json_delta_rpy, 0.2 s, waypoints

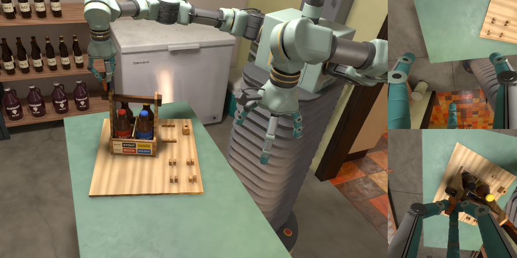R 635 -382 308, -1 1 -100, -76 65 1, 5, tips 0 -14 145, 6 7 143, -5 7 143. L 545 244 411, -1 0 -100, 7 -100 0, 142, tips 0 82 147, 71 -41 147, -71 -41 147. Base. Camera 1089 536 860, -57 -56 -61, -75 66 8

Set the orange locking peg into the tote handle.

{"right": {"position": {"x": -3.8, "y": 2.1, "z": -7.3}, "rotation": {"roll": -0.2, "pitch": -0.9, "yaw": -1.0}, "grip": 0.16, "thumb": {"thumb_x": 0.0, "thumb_y": 25.6, "thumb_z": -16.7}, "index": {"index_x": -25.0, "index_y": -19.9, "index_z": -24.0}, "middle": {"middle_x": 24.0, "middle_y": -19.9, "middle_z": -24.0}}, "left": {"position": {"x": 0.3, "y": 0.1, "z": -0.1}, "rotation": {"roll": -0.1, "pitch": 0.0, "yaw": 0.0}}, "base": {"forward": 0.1, "left": 0.2, "turn_left": 0.0}}
